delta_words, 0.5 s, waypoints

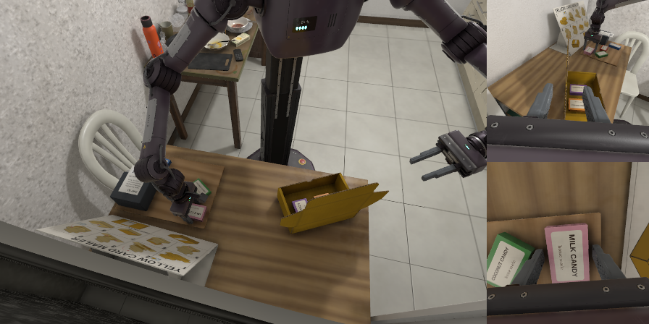R -222 880 373, 12 99 -3, -23 0 -97, 70. L 443 605 365, -90 37 -21, -23 1 97, 44. Base. Camera 906, -4 83 55, 100 5 0

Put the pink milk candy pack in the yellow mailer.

R left 1 up 7 away 1 tipaway 0 close 25 L right 0 B500500500
